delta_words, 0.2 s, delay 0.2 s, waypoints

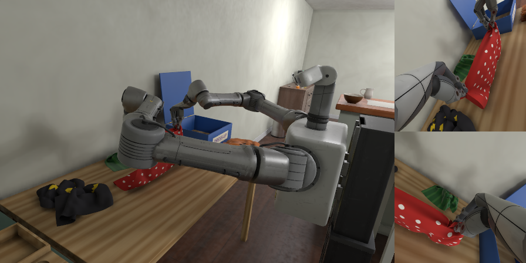R -78 398 1303, -1 100 0, -80 0 59, 0, tips 17 42 135, 26 55 136, 5 51 135, -11 51 131. L -234 396 1033, -1 100 0, 33 1 -94, 0, tips 19 -50 133, 28 -55 136, 5 -52 136, -11 -52 131. Base. Camera 1426, 2 31 95, 100 -7 0

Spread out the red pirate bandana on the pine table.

R right 32 down 36 near 18 cw 2 open 1t506543475i492473487m500489493r500500500 L right 31 down 37 near 19 tipaway 2 open 1t505464477i490526486m500514492r500500500 B500499500
